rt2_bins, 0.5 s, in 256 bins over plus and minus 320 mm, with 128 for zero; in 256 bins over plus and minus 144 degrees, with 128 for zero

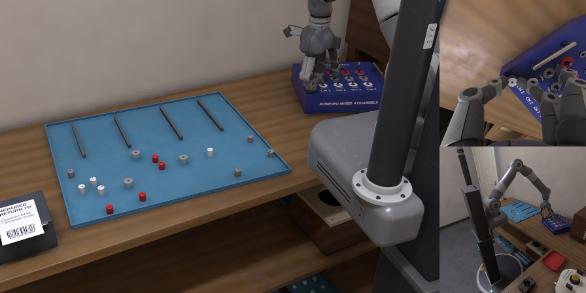R 615 -103 896, 3 -3 -100, 61 -79 4, 15, tips 0 -21 176, 30 94 177, 0 17 177, -30 95 176. Base. Camera -567 600 1549, 79 -28 -55, -33 -94 0

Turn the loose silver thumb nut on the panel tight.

0 128 128 128 128 128 128 215 128 122 130 128 136 124 128 136 131 128 135 124 128 128 128
